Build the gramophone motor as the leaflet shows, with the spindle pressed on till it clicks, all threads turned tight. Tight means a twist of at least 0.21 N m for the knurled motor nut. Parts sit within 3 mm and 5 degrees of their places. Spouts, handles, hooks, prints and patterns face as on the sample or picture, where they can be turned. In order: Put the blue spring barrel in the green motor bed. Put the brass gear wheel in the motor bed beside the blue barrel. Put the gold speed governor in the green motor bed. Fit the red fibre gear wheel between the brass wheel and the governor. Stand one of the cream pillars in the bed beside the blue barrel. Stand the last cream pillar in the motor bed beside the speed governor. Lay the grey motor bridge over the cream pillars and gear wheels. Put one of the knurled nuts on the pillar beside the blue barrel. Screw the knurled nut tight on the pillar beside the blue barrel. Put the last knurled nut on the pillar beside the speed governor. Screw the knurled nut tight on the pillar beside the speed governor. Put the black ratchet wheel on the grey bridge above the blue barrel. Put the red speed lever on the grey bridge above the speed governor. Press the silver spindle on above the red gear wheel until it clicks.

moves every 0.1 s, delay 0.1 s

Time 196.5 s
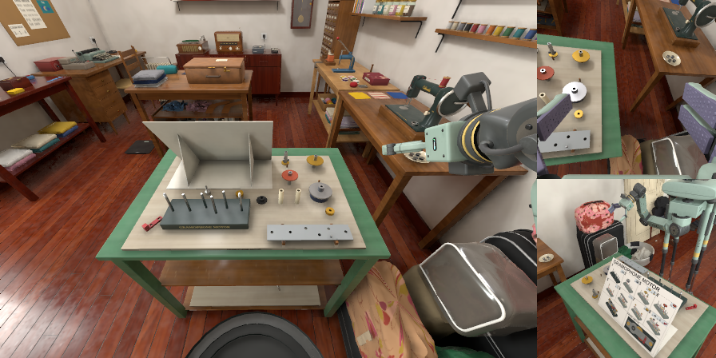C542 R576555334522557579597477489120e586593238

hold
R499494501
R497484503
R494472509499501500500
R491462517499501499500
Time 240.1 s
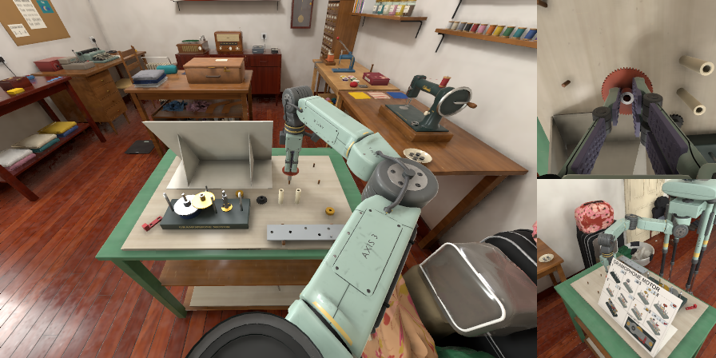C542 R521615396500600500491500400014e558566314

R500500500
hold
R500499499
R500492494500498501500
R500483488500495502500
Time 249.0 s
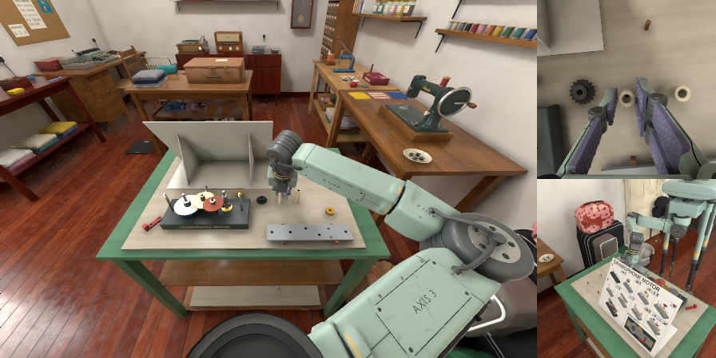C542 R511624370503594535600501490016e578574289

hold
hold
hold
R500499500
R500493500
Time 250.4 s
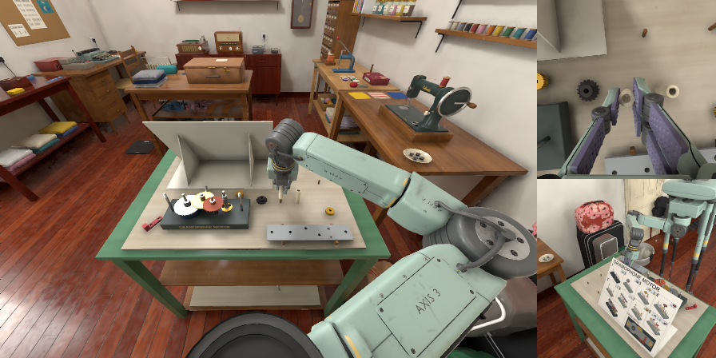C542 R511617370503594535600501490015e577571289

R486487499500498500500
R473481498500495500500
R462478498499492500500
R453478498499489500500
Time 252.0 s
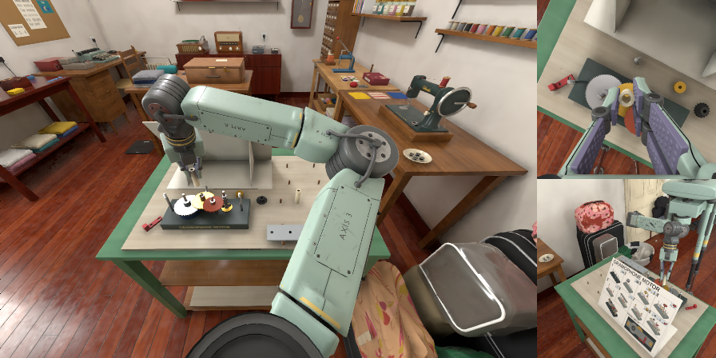C542 R437592359481594530586500552015e535554326

R454498486500488501500e466502515
R466502489501491501500
R479506493501494501500
R489505497
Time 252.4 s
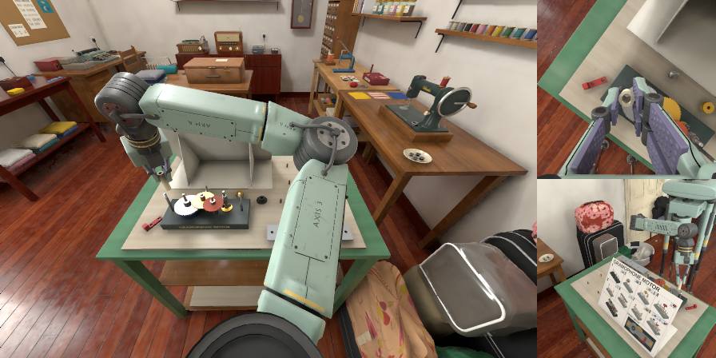C542 R422592355478593528578500562015e524554330

hold
hold
R501500500
R501501500
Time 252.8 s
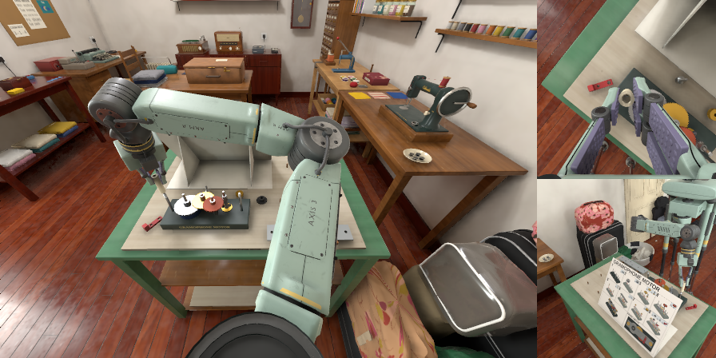C542 R421593355477593527577501564015e523555331

R501504500499500500500
R501508500498500500500
R501509501
R501507501
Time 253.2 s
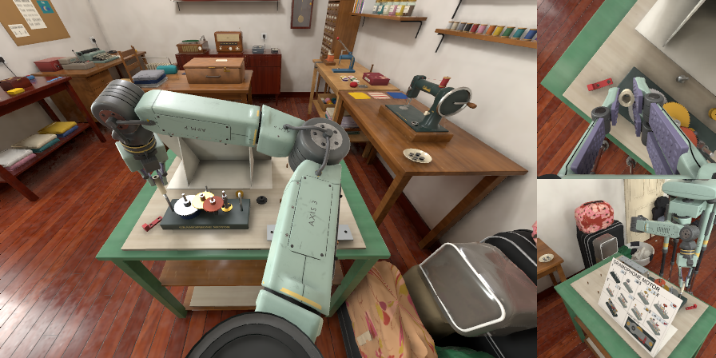C542 R421596355477594526577502563015e524556331

R500504500
hold
hold
hold
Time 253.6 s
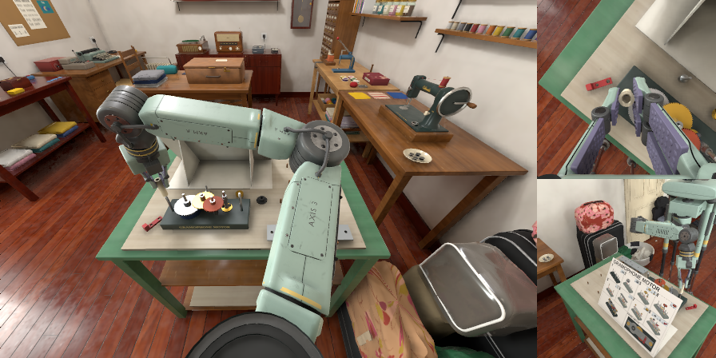C542 R421597355477594526577502563015e524557331

R500509500
R500520500
R500529500
R501531500
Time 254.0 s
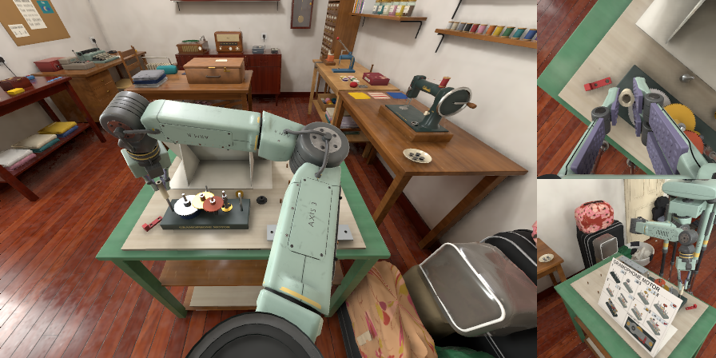C542 R421602355477594526577502564015e524560332

R501530500
R500527500
R500521500
R500512500
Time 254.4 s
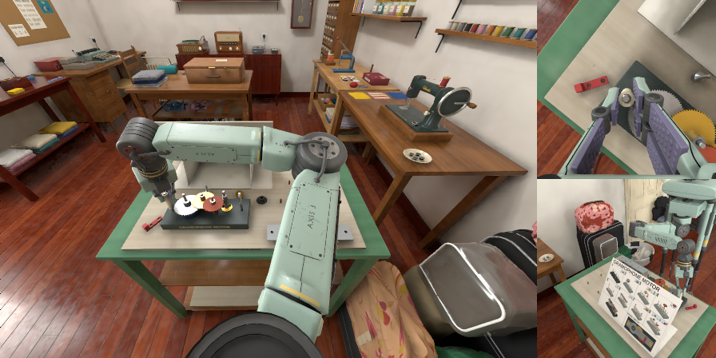C542 R421615355476594526577502564015e525565333

R501506500
hold
hold
R500501500500500500510
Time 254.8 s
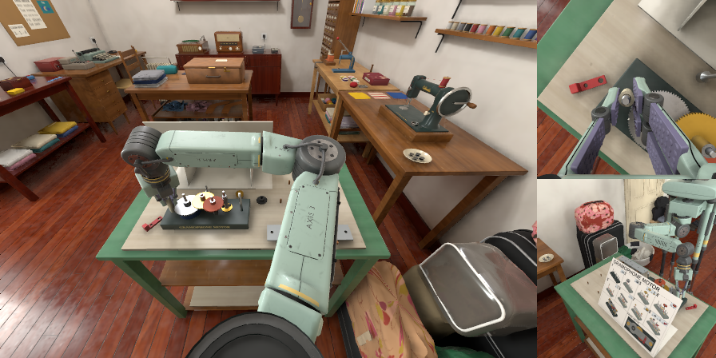C542 R421617355476594526577502564015e526566333

hold
hold
hold
hold
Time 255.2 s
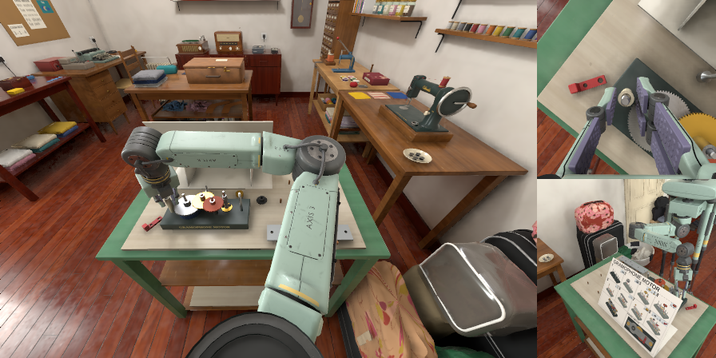C542 R421617355476594526577502564025e526566333

hold
hold
hold
R500489500
R500478500500500500511
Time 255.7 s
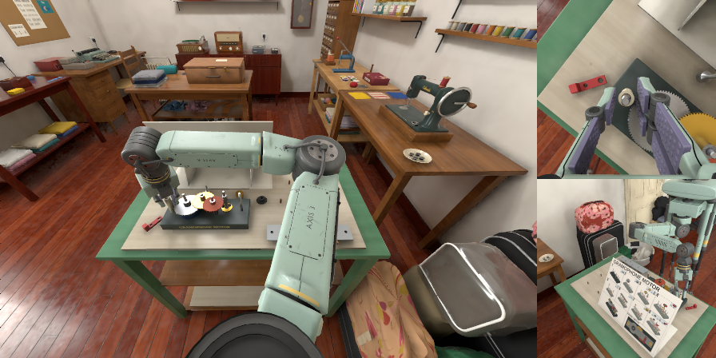C542 R421615355476594526577502564025e526565333

R501467500
R503464500500501500500
R515470502499504499500
R529479505499507499500
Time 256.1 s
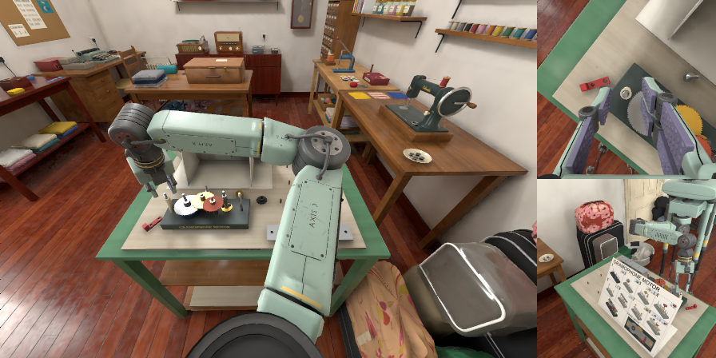C542 R425601355478594526580502561036e527558331

R543490507499509499500e531500487
R553496508499511499500
R558502509499512499500
R558504509499512499500
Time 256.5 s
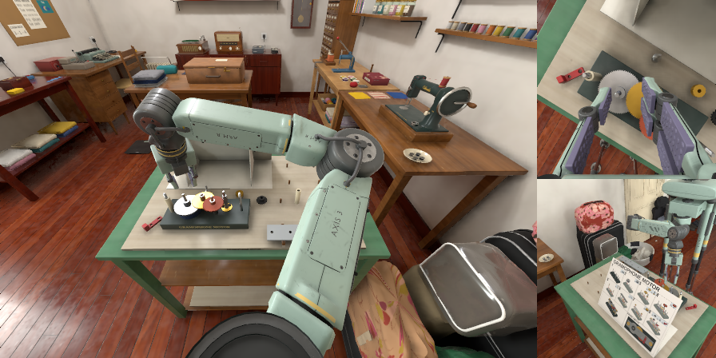C542 R447599359483594528588502547036e542559324

R558505509499513499500
R557506508499513499500
R558507508499512499500
R557508508500512499500
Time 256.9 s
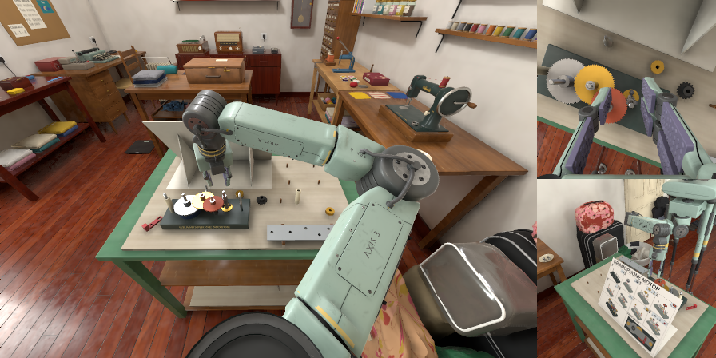C542 R468602361488595530594502533036e558561312

R558508509500512498500
R558509509500512498500
R557509509500512499500e526513470
R557510508500513499500
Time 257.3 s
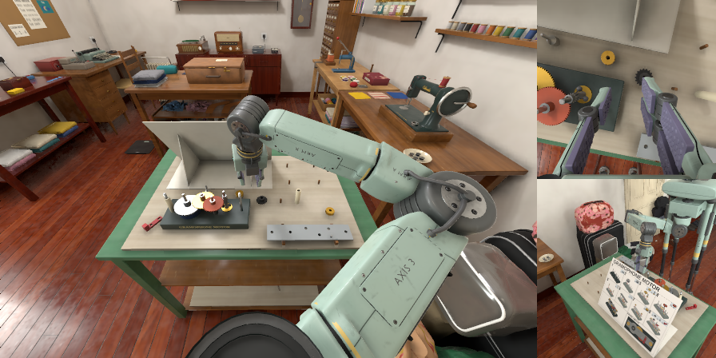C542 R495606365495595532599501514036e571565299

R556511508501513499500
R557512508501512499500
R553513508501511500500
R550515508501511500500
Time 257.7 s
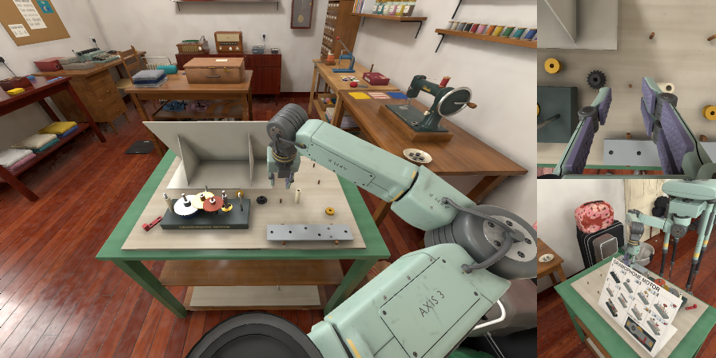C542 R518611369501594533600501497036e579570286

R538516506501508499500
R525514503501505499500
R511509501
hold
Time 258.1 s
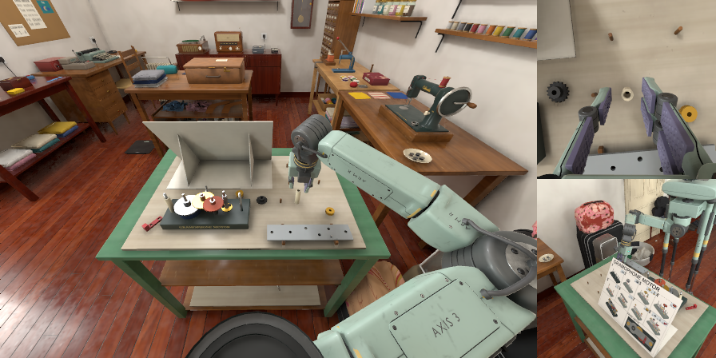C542 R527616370503594534600500491036e581574280

hold
R500499500
hold
hold
R499506500
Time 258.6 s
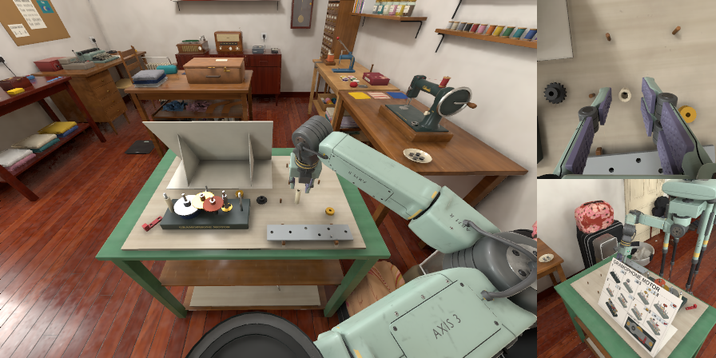C542 R527616370503594534600500491036e581573280

R498512500
R498517500
R499516500
R500514500
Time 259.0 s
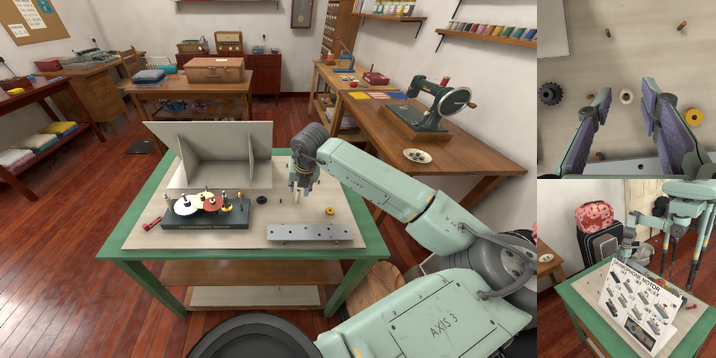C542 R526621370504594534600500490036e582576280

R500510500
hold
hold
hold
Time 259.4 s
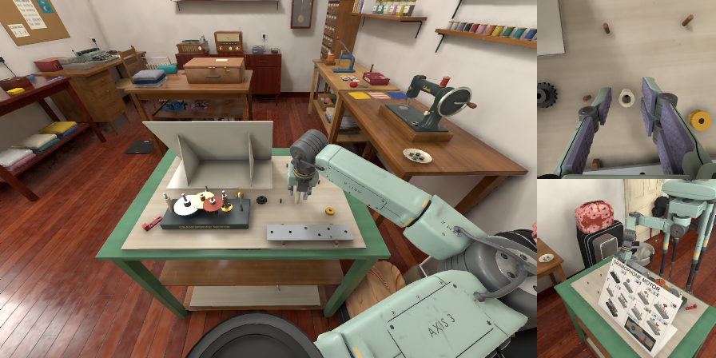C542 R526624370503594534600500491036e582577280

R500500500500500500474
hold
hold
hold
hold
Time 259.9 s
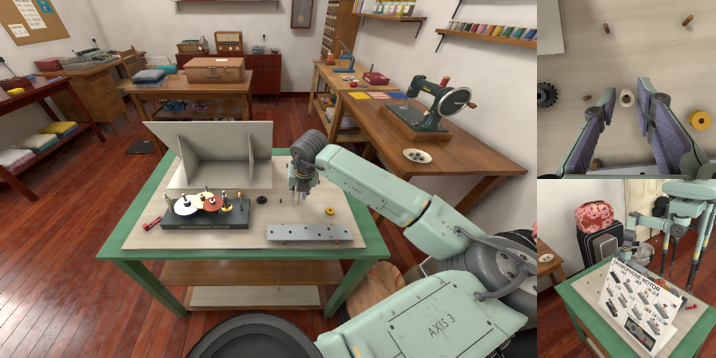C542 R526624370503594534600500491016e582577280

hold
hold
hold
R500496500
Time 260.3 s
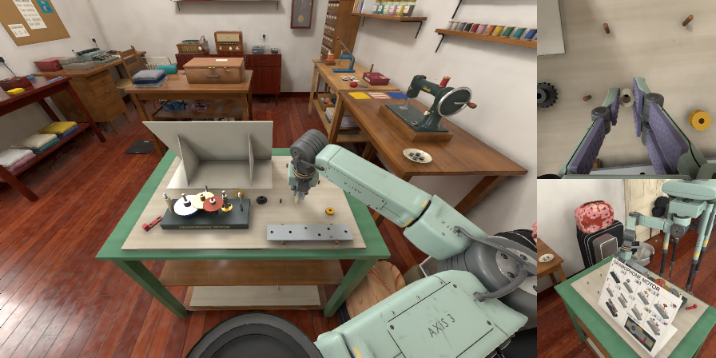C542 R526624370504594534600500491015e582577280

R500489500
R500484500
R500483500
R500488500
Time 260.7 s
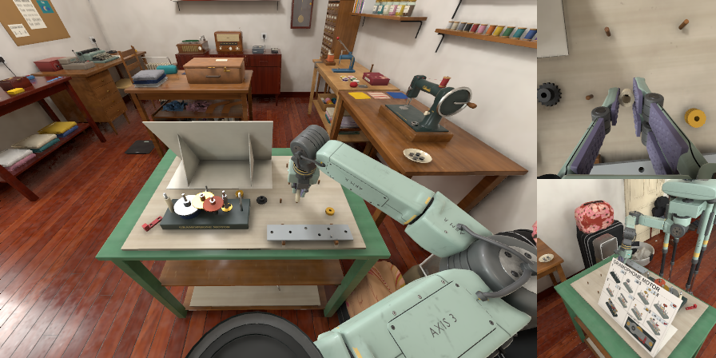C542 R526619370504594534600500490015e581575281

hold
R500498500
R500500500
hold
R498497499
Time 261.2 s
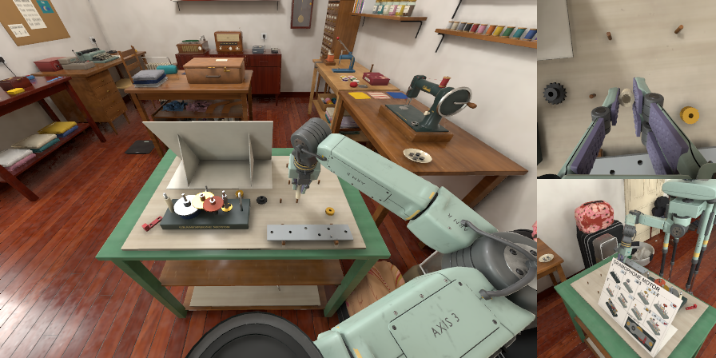C542 R526617370504594534600500491015e581574281

R494489498
R486481496500499500500
R477475493500497500500
R468473490500495500500
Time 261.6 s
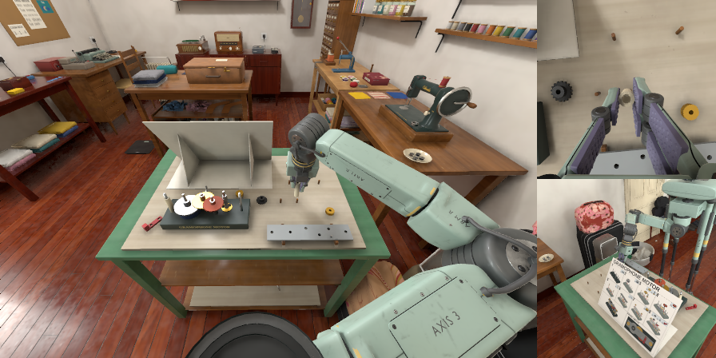C542 R521610368503594534600500492015e580570283

R461473488500494501500
R457475486499493501500
R455478486499493501500e487488521
R455480486500493501500
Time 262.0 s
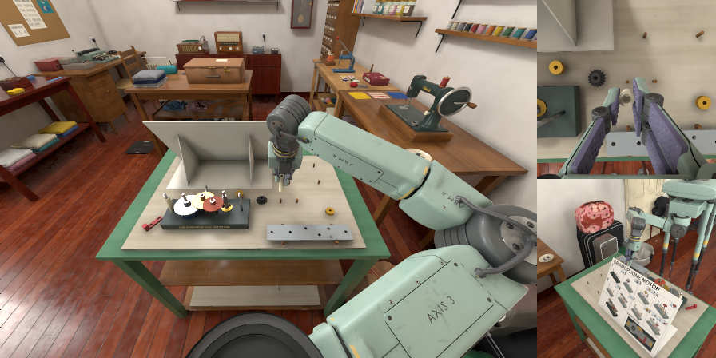C542 R504600363499594534600500501015e575563290

R454482486500492501500
R455484485500492501500
R457487486500493501500
R464493489500494501500
